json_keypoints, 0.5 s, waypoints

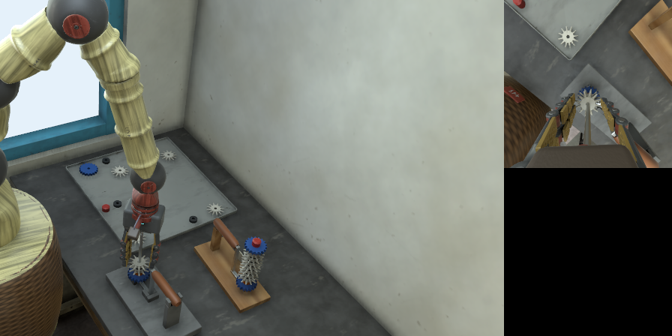R 361 -154 108, -1 1 -100, 74 -67 -1, 53. Base. Camera -174 -1085 1295, 53 58 -62, 81 -56 17
{"arm": {"points": [362.3, -154.8, 228.4, 333.7, -129.3, 108.9, 387.9, -178.7, 107.9]}, "base": [0.0, 0.0, 0.000]}

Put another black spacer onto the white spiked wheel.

{"arm": {"points": [362.5, -154.8, 228.7, 329.8, -125.6, 109.2, 392.4, -182.5, 108.2]}, "base": [0.3, 0.1, 0.000]}
